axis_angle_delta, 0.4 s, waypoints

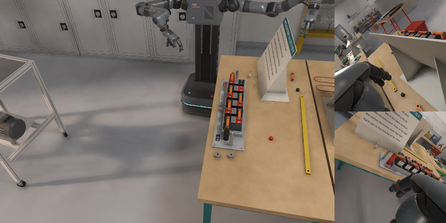R 559 -120 202, 0 0 -100, 35 94 0, 96, tips 17 -13 122, 29 106 123, 6 107 124, -13 40 66. L 413 705 309, 7 -3 -100, -99 14 -8, 96, tips 17 13 122, 29 -106 123, 6 -107 125, -13 -40 67. Base. Camera 2233 388 1229, -69 -25 -68, -28 96 -7

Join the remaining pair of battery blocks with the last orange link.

right position: 0.0 0.0 0.0; thumb: 0.0 0.1 0.0; index: 0.0 0.0 0.0; middle: 0.0 0.0 0.0; ring: 0.0 0.0 -0.1
left position: 3.3 1.2 -14.4; rotation: 0.20 0.51 0.84 6.2; thumb: 0.0 0.0 0.0; index: 0.0 0.0 0.0; middle: 0.0 0.0 0.0; ring: 0.0 0.0 0.0
base: 0.0 0.0 0.0
